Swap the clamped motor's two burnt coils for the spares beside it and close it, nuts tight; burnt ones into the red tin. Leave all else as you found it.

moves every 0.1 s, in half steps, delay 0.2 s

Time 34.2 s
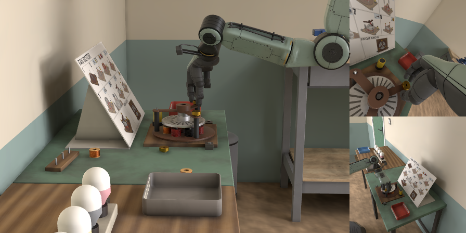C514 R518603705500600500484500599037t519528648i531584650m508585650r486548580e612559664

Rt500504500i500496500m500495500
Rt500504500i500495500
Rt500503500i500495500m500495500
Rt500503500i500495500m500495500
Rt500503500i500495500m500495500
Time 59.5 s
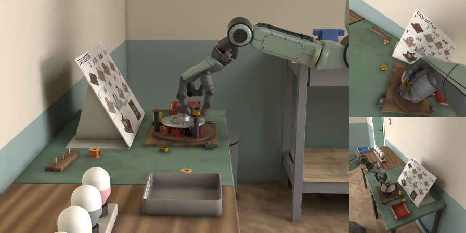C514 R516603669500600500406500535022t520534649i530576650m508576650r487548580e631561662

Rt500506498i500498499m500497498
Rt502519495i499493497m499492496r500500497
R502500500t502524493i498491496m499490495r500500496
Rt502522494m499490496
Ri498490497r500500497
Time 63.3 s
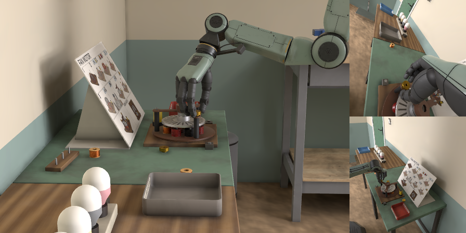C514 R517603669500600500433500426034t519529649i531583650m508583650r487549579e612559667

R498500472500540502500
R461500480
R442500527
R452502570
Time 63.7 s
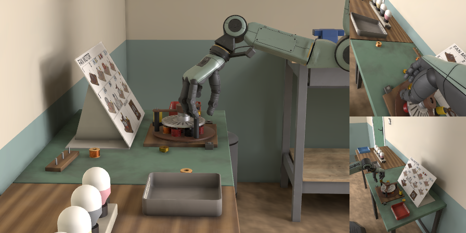C514 R519603664500600500411500454034t519530649i531583650m508583650r487549579e627561662

R493500571
R535500539t495508499
R556500477t499502500
R550500428
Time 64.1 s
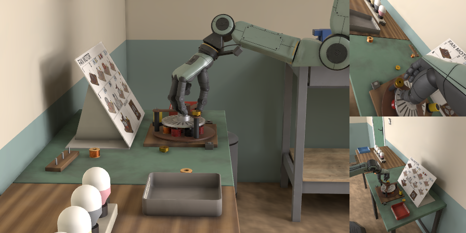C514 R514604675500600500411500454035t520529649i531583650m508583650r487549579e618560665

R510502426i501493499
R469502460
R446500524i500499500
R452500572
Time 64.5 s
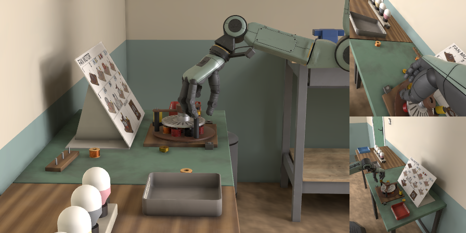C514 R519603664499600500411500454034t519530649i531583650m508584650r487549579e627561662

R493498571500500500500
R535498537t496506499
R554500476
R548500428
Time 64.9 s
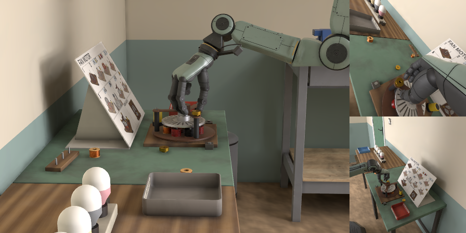C514 R516603676500600500411500454034t519529649i531582650m508583650r487549579e620560665

R511502428t501500500
R469502460
R445500522
R452502572
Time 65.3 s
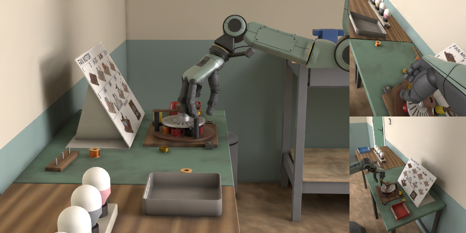C514 R519603664500600501411500454034t519530649i531583650m508584650r487549579e627561662

R493500571t496502499
R535498537t494507499
R556498475t498502500
R548498428t500501500
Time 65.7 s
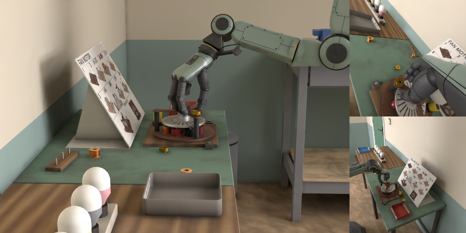C514 R514604675500600500411500454034t520529649i531582650m508583650r487549579e618560665

R511502428t501499500
R469502462m500495499
R446500524
R452502570
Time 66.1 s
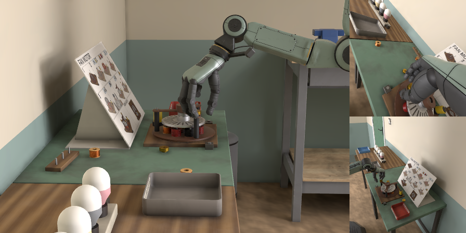C514 R519603664500600501411500454034t519530649i531583650m508584650r487549579e627561662

R493500569
R535498537t496507499
R556498475t499502500
R548498428
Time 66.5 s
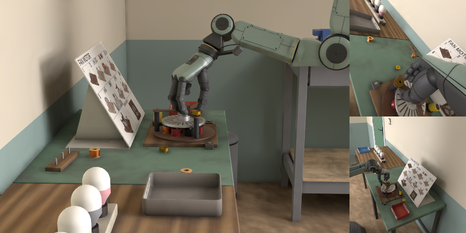C514 R514603675500600500411500454035t520528649i531582650m508583650r487549579e618560665

R511502428
R469504462
R445502522
R452500570
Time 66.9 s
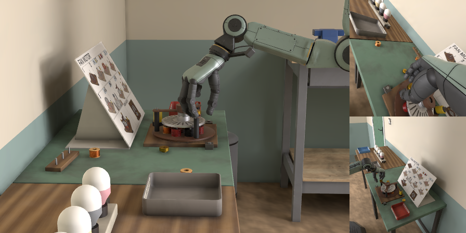C514 R519603664500600501411500454034t519530649i531583650m508584650r487549579e627561662

R493498571
R535498537t496507499
R556500475t499502500
R548498428
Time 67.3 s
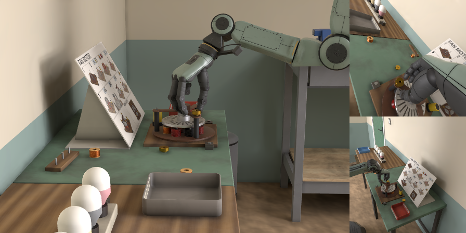C514 R514603675500600500411500454034t519529649i531582650m508583650r487549579e618560665

R511502428t501499500
R469502460
R445500522
R448502569
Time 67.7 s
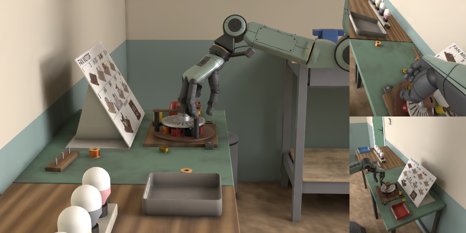C514 R519603664500600501411500454034t519530649i531583650m508584650r487549579e627561662

R468500558t496502499
Rt494508499
Rt498503500
R502498498t500501500
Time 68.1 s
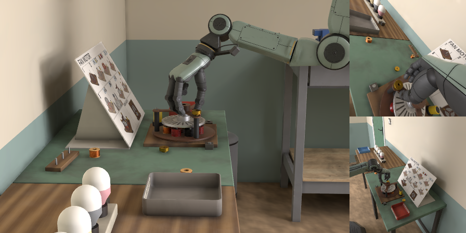C514 R510603673500600500411500454035t520528649i531582650m508583650r487549579e616560666

hold
hold
R498502502
hold
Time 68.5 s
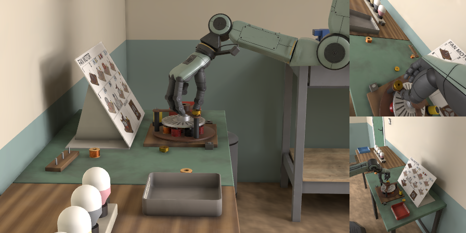C514 R510603673500600500411500454033t519530649i531582650m508583650r487549579e616560666

R500500500
hold
hold
R525500513
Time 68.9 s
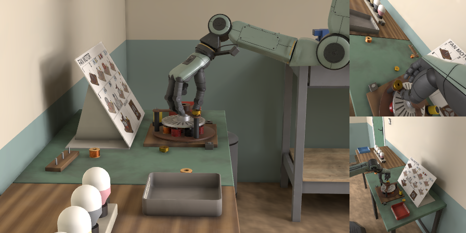C514 R510603673500600500411500454033t519530649i531582650m508583650r487549579e615560666

R551500518
R556500475
R546498430
R509502428
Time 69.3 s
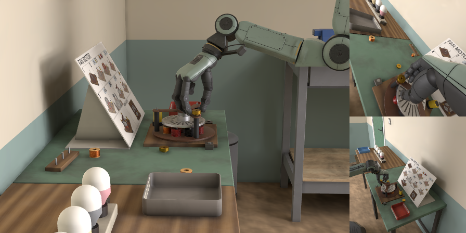C514 R517603675499600500411500454034t519530649i531585651m508583650r487549579e620560665

R469502460
R445500522
R452500570
R491498572
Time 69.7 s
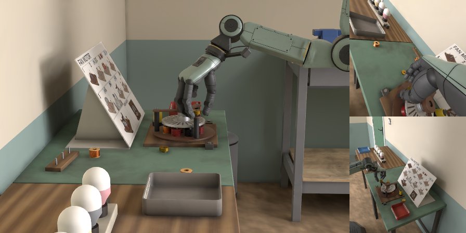C514 R516603664500600501411500454033t519530649i531582650m508583650r487549579e624561663

R533500538t495506499
R556500475t499501500
R550498428
R511502428t501500500
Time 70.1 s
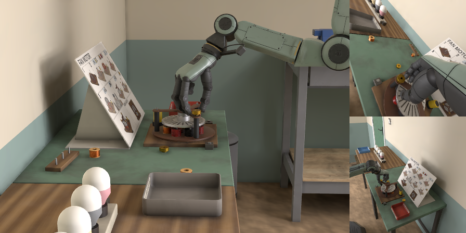C514 R517603675500600500411500454034t519530649i530584650m508583650r487549579e620560665

R467502460
R444500523
R452500572
R493498571
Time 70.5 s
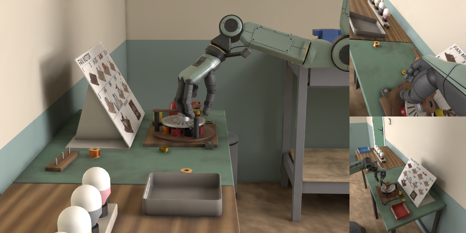C514 R514603666501600500411501454036t524527649i531582650m508583650r487549579e621561664

R535498537t495507499
R556500477t499502500
R548500428
R511502428
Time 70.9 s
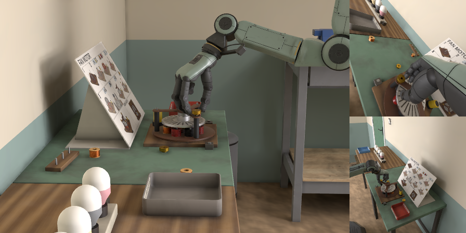C514 R517603675500600500411500454035t519530649i530585650m508583650r487549579e620560665

R469502460
R445500522
R452500572
R491498572
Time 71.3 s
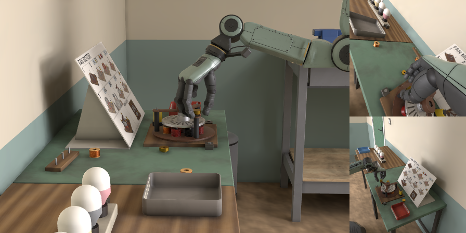C514 R516603664500600501411500454033t519530649i531582650m508583650r487549579e624561663

R533498538t495506499
R556500477t499501499
R548500428
R510502426
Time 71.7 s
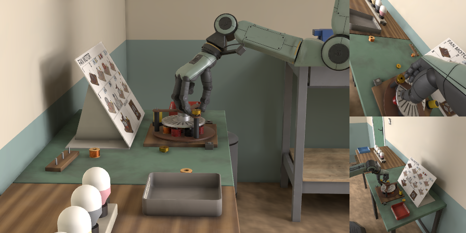C514 R517603675500600500411500454034t519530649i531584650m508583650r487549579e620560665

R469502460
R446500524
R452500572
R493498571
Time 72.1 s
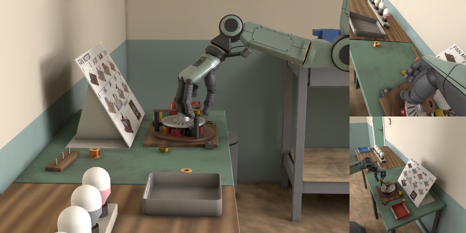C514 R516603664500600501411500454034t519530648i531582650m508583650r487549579e624561663

R535500537t496507500
R556500475t500502500
R548498428
R511502428
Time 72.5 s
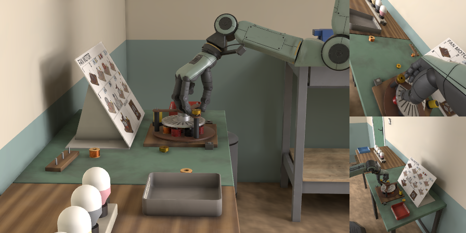C514 R517603675500600500411500454034t519530649i530585650m508583650r487549579e620560665

R469502460t500499500
R445500522
R452502572
R493500571
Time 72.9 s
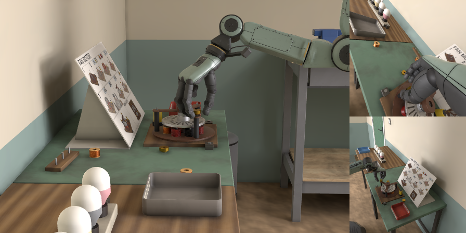C514 R516603664500600501411500454033t519530649i531582650m508583650r487549579e624561663

R534500535t498506499
R556498475t500502500
R548498428
R509502430
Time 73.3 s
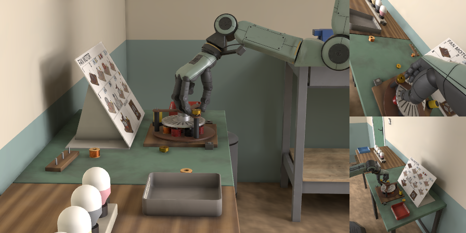C514 R517603675500600500411500454035t519529649i531585650m508583650r487549579e620560665

R471504461
R467500509
R489500543
R502500536
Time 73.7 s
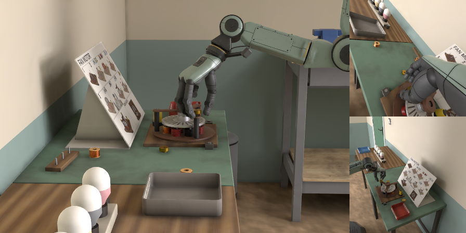C514 R517603664500600501411500454033t519530649i531582650m508583650r487549579e624561663

hold
hold
R500500498
hold
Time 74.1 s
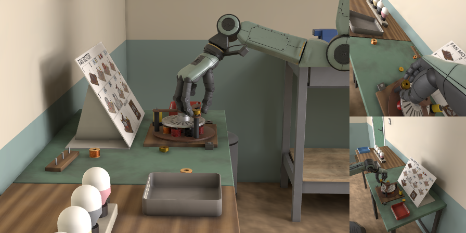C514 R517603670500600500411500454034t520530649i531582650m508583650r487549579e622561664

hold
R500494500
R500492500
hold
